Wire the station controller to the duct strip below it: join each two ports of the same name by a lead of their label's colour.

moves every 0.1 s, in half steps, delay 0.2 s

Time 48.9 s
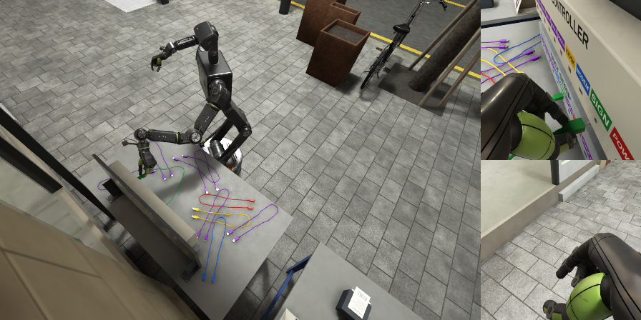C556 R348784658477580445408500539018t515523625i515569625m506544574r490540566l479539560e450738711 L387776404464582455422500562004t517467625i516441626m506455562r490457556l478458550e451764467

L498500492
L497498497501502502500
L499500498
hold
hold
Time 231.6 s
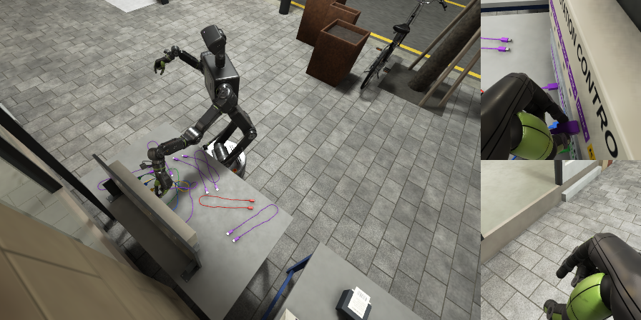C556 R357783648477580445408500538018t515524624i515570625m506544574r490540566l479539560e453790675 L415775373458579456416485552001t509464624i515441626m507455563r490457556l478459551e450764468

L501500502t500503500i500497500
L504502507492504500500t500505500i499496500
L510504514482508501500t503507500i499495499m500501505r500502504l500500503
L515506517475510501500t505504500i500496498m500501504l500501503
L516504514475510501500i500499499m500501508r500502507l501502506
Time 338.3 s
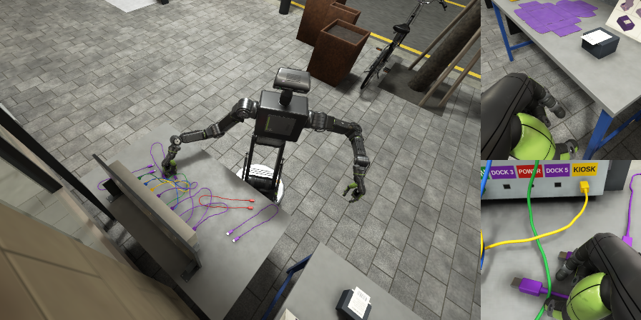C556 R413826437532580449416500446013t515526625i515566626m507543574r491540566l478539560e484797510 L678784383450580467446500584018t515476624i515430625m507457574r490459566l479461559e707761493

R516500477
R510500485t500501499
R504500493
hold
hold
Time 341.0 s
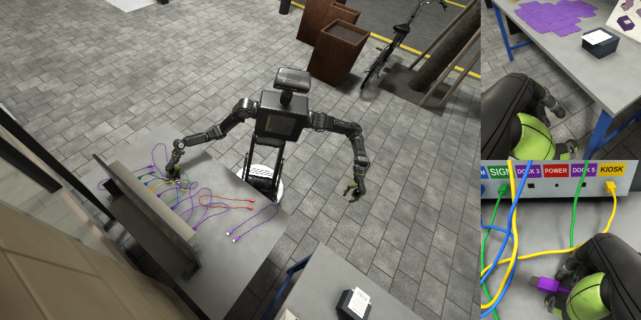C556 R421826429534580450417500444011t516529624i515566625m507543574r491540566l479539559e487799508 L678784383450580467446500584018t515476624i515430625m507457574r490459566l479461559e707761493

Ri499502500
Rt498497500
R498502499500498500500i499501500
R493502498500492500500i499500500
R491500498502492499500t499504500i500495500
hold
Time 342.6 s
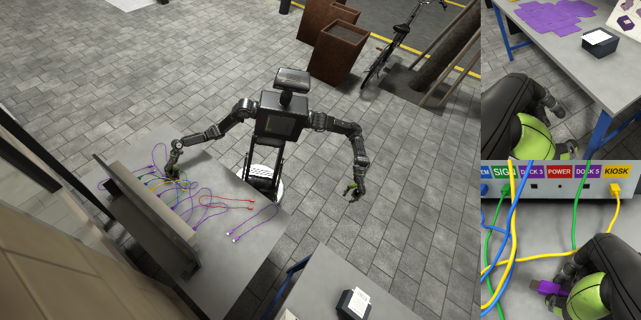C556 R420826429536580452420500440003t516532624i516557625m507544572r490540564l479539558e484798507 L678784383450580467446500584018t515476624i515430625m507457574r490459566l479461559e707761493

Ri502486495m500500497l501501498
Rm500500497r500500497l501501498
Rm500500497l500500498
Rt501515496m500500497r500501497l500500498
R500494500
R500488500m500500497r500501498l500501498
R498474501
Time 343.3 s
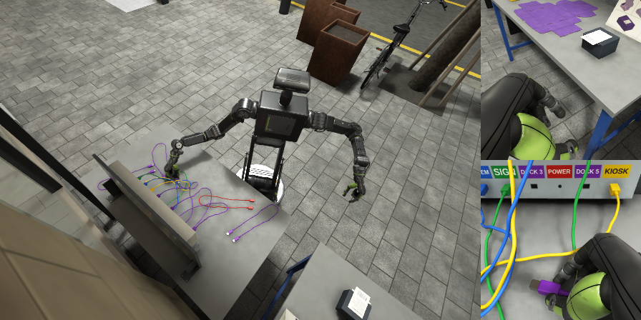C556 R420826429536580452420500440004t516532624i516558625m507544565r490541558l479540553e484797507 L678784383450580467446500584018t515476624i515430625m507457574r490459566l479461559e707761493

R500462500
R500452500m500501499r500501499l500501499
R500450500
R500460500
hold
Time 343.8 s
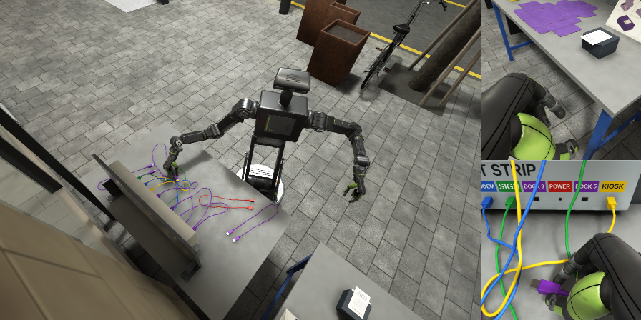C556 R420816429536580452420500440004t516532624i516558626m507545563r490542557l478542551e482796509 L678784383450580467446500584018t515476624i515430625m507457574r490459566l479461559e707761493

hold
hold
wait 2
R514478513500516500500e523514508
R529458529500532500500e545526521
R540452539500538500500t501516495i503484494r500501499e555528526
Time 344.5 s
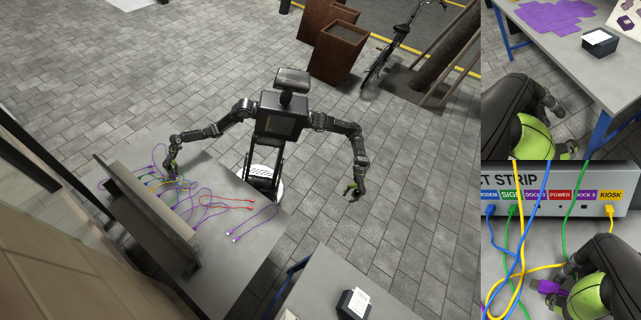C556 R420813429535580451419500441004t516532624i516558626m507545563r490542556l478542551e483796509 L678784383450580467446500584018t515476624i515430625m507457574r490459566l479461559e707761493

R542456540500538500500t501519493i503481492e556524522
R546458537500538500500t502522492i504478491e558522513
R548460530501538498500t503525490i505475488
R549458520501536498500t503527489i505472487
R547456506502536499500t504530487i506470484
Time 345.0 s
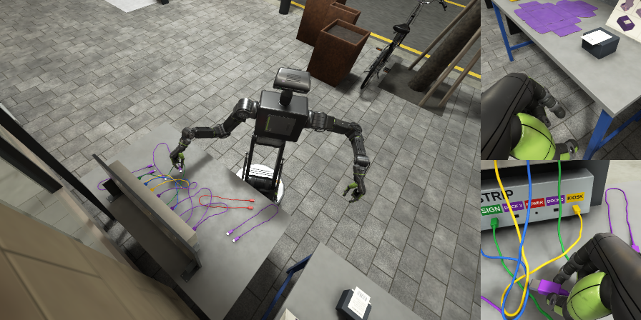C556 R430802438516580442404499473004t515533624i516558626m507545563r490543556l478542551e498803514 L678784383450580467446500584018t515476624i515430625m507457574r490459566l479461559e707761493

R541460483502538499500
R530464459499538498500
R513474442499538498500
R498486434502538499500t504526489i505473487
R490496432502538499500t503518494i503480492m500500499
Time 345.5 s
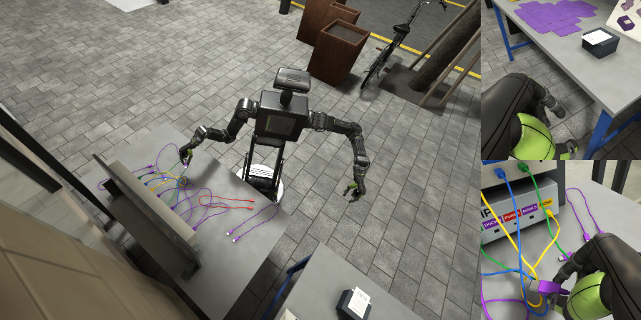C556 R440791435495580440400500508003t515533624i516558625m507545563r490543556l478542551e503807500 L678784383450580467446500584018t515476624i515430625m507457574r490459566l479461559e707761493

R486502433500538500500t502513496i502485495
R481510437500538500500t503514496e501488421
R477514438500538500500e500482423
R475518438502538499500e502478425
R473522439500536500500e492474434
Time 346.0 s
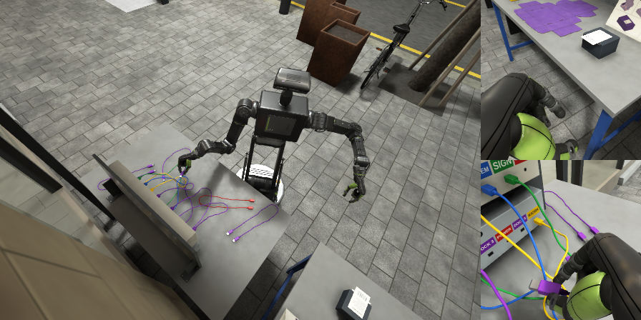C556 R436792417475580446409500542004t515532624i516558626m507545562r490543556l478542551e504804478 L678784383450580467446500584018t515476624i515430625m507457574r490459566l479461559e707761493

R466530437500528500500e483472445
R455540434500518500500e480470450
R445550434500508500500t502516495i503484494m500500501e480470456
R437560438t502519493i503481492e473470462
R434562448t502524492i505477490
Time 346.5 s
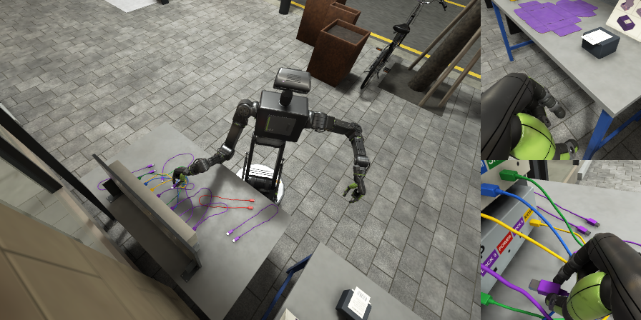C556 R427798402462581454422500563004t516532625i516558626m507545562r490543556l478542551e501798465 L678784383450580467446500584018t515476624i515430625m507457574r490459566l479461559e707761493

R433558460t502526490i505474488
R437542476t503529488i506471486
R449526489498500499500t504532486i507469484
R470512498i506469484
R488502503t503528488i505472486
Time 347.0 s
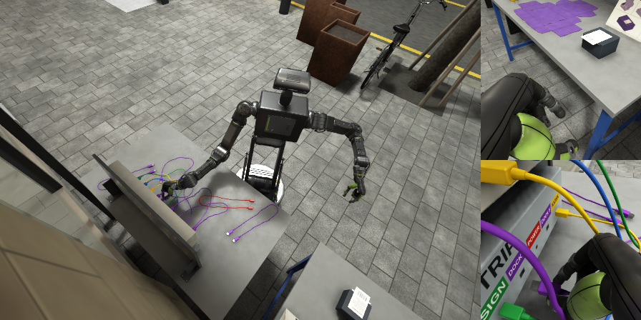C556 R411813389462581455423499564003t515533624i516557626m507545563r490543556l478542551e493789456 L678784383450580467446500584018t515476624i515430625m507457574r490459566l479461559e707761493

Rt502520493i504479492m499500499
Rt501515495i502484494
hold
hold
hold
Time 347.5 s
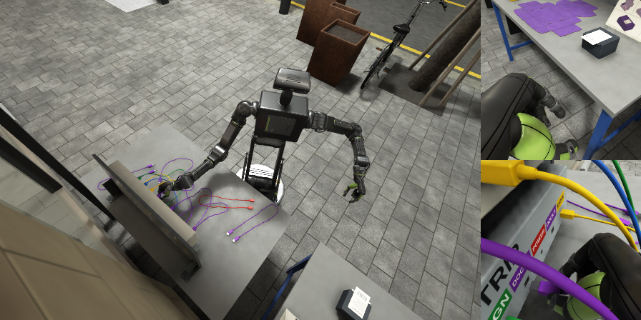C556 R407815388462580454423500564004t514533624i516558626m506545562r490543556l478542551e491787455 L678784383450580467446500584018t515476624i515430625m507457574r490459566l479461559e707761494

hold
hold
hold
R498500499498510501500
R495500497495518504500
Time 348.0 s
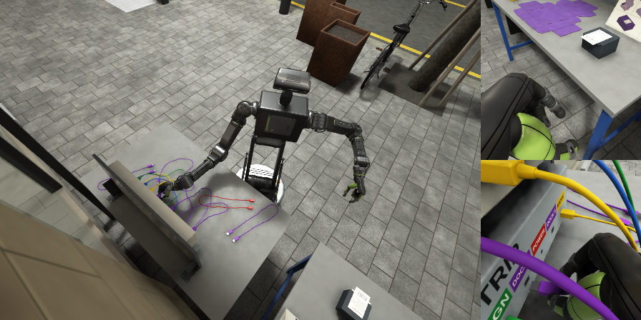C556 R407815388462580454423500564004t514533624i516558626m506545562r490543556l478542551e491787455 L678784383450580467446500584018t515476624i515430625m507457574r490459566l479461559e707761493

R495498497495514504500
R498498499498506501500
hold
R499498502
hold
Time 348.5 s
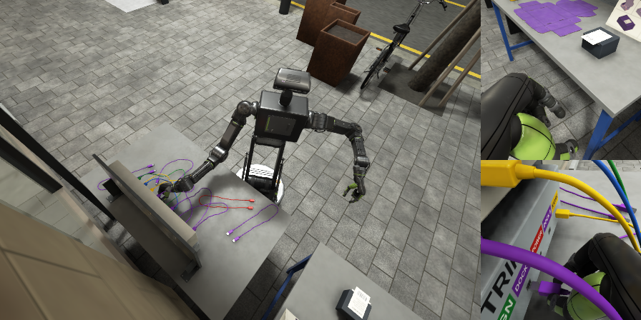C556 R406815387457579456429501571004t514533624i516558626m506545562r490543556l478542551e491785452 L678784383450580467446500584018t515476624i515430625m507457574r490459566l479461559e707761494

hold
hold
hold
R499498502
R497498503
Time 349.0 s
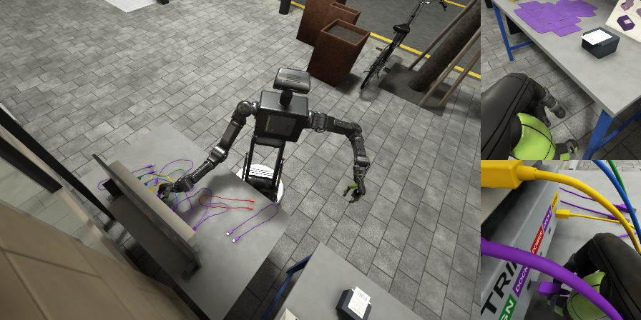C556 R406815387457579456429501571004t514533624i516558626m506545562r490543556l478542551e491785452 L678784383450580467446500584018t515476624i515430625m507457574r490459566l479461559e707761494

hold
R499500502
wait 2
R500498500
R499496498
R497496497
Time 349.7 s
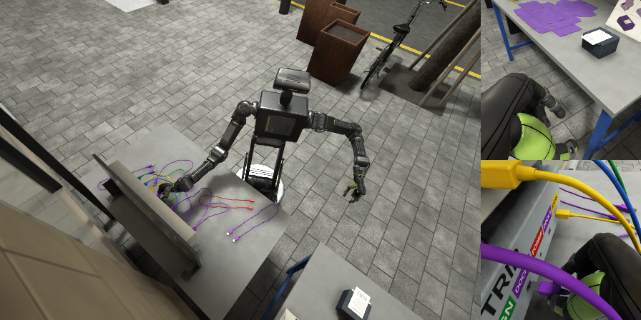C556 R406815388457579456429501571004t514533624i516558626m506545562r490543556l478542551e491785452 L678784383450580467446500584018t515476624i515430625m507457574r490459566l479461559e707761494

R495498497
R495498495498502499500
R494496493
R493496491498500499500
R493498491t503518494i504480492m500500501
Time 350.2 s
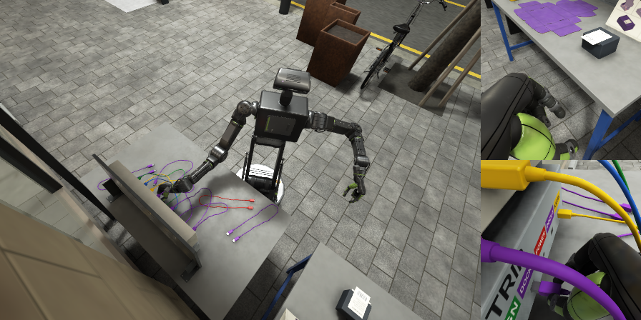C556 R405815386457579456430502571004t514533624i516558626m506545562r490543556l478542551e490783451 L678784383450580467446500584018t515476624i515430625m507457574r490459566l479461559e707761494

R496500493498500499500t503521493i504477490
Rt503524491i504474488
Rt504526490i503471486
Rt505528488i503468483
Rt504523491i503474488
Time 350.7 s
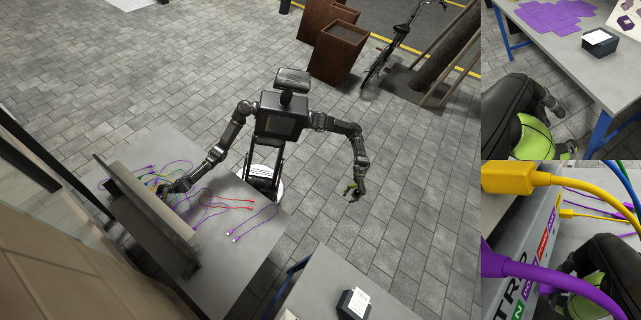C556 R404815386458579455430503572003t513534624i518558626m506545563r490543556l478542551e489781450 L678784383450580467446500584018t515476624i515430625m507457574r490459566l479461559e707761493

R500500500t502508498i502491497
R499498504t501499500i502501500
R501498504t501497500i502503500
R502500506500498500500t500495500i501505500
R507502509494494508500t501495500i499506499m500499505r500498504l501498503
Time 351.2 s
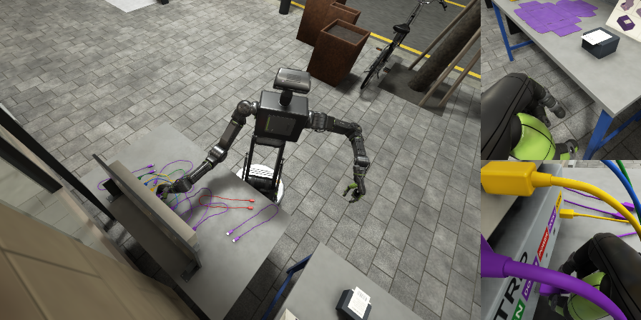C556 R404815386458579455430503571006t513532624i518561626m506545563r490543556l478542551e490782450 L678784383450580467446500584018t515476624i515430625m507457574r490459566l479461559e707761494

R510504514488490516500t502498500i498504499m500500506r500499504l500499503
R512506515483488521500t502500500i498501499m500500506r500498507l500499504
R511504516484488519500m500500503l500499502
R507504511491492511500i499499500m500500502r500500504l501498504
Rm500500502r500500502l501498504
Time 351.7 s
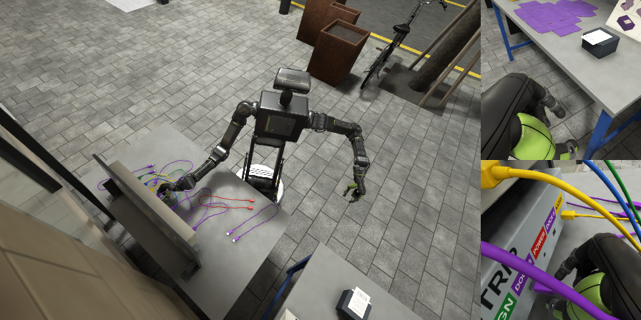C556 R407815388452568444424500565011t515529624i516565625m506544569r490541562l478540555e494792460 L678784383450580467446500584018t515476624i515430625m507457574r490459566l479461559e707761494

Rm500500502r500500502
Rt500504500i500496500m500499504r500499502l500500503
hold
Rt500504500i500495500l500501501
Rt500504500i500495500
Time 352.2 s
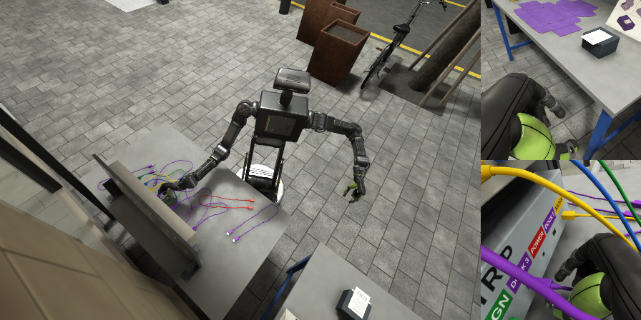C556 R407816388452566442423500564006t515531624i516562625m506543573r490540566l479539560e494793462 L678784383450580467446500584018t515476624i515430625m507457574r490459566l479461559e707761493

Ri500495500
R500498500t500503500
Rt501500500i500499500
Rt501509497i502490496m500500499r500501499l500500499
Rt502520492i504479491m500500497r500500497l500500497
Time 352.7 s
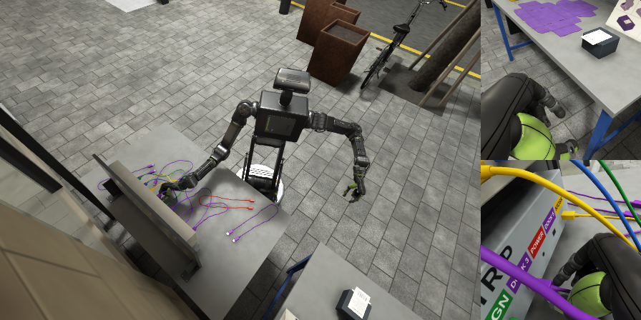C556 R407816388452566442423500564000t515536624i516557626m506543574r490540566l479539560e494793462 L678784383450580467446500584018t515476624i515430625m507457574r490459566l479461559e707761493

Rt503529487i506471485
Rt503523490i505476488m500500497r500500497l501500497
Rt501515494i503484493m500500497r500500497l501501498
R498498501t501511496i503487495m500500497l501501498
R495498495t501510497i502488496m500500497r500500497l500500498
R493498489m500500497l500500498
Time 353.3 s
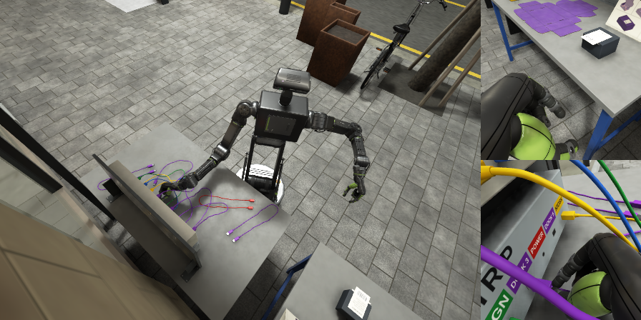C556 R407816388452566442423500564000t516539623i516554625m506543570r491540561l479540556e494793462 L678784383450580467446500584018t515476624i515430625m507457574r490459566l479461559e707761493

R491496484499498502500t501511496i501487495m500500497r499500497l500500498
R491498482t501507498i501492497m500500497r499501498l500501498
R490498478t501505499i501494498m500501499r499502499l500501499
R491500475i501493498r500502501
R492502479m500500502l500500501
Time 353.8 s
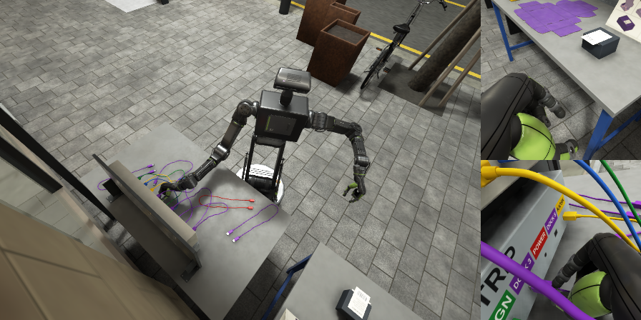C556 R406815387452566442423500564000t514539623i516554625m506544565r490540558l479541553e493792460 L678784383449580467446500584018t515476624i515430625m507457574r490459566l479461559e707761493

hold
Rr500500501
Rm500500499r499500500
Rt501503499i501493498
Rt501502499i501494498m500501500
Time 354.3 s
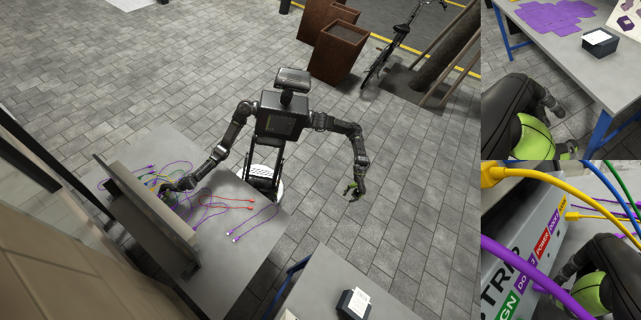C556 R406815386451566443423499564000t514540624i516555626m506544567r490542559l478541554e493791459 L678784384449580467446500584018t515476624i515430625m507457574r490459566l479461559e707761493

Rt501501500i501495499m500500501r500500501l501499501
Rt501500500i501496499m500500503r501499502
Rt501501500i501495499l501499502
R494502485
R496500495t501495500i500502499m500500502r500500502l500500502
R501500502t501488501i500510500m500500502r500500503l500499503
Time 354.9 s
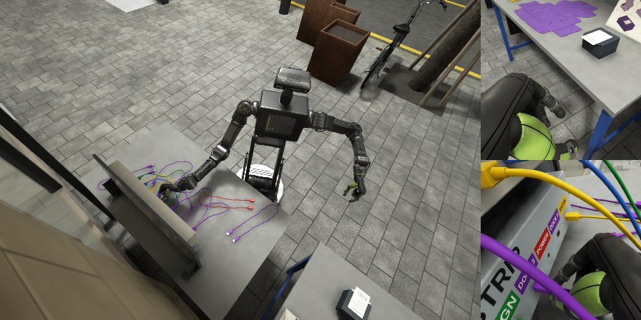C556 R406815386451566443424499564000t514539624i516556626m506544569r490541561l479540555e493791459 L678784384449580467446500584018t515476624i515430625m507457574r490459566l479461559e707761493

Rt500485501i499514500m500500502r499501503l500499504
R509496502t500495500i499506500m500500502r500500502l500499502
R531492508t500501500m500500502r500500502l500500501
R556486522i500497500m500500502
R573474538501494498500m500500502r500499501e537538546
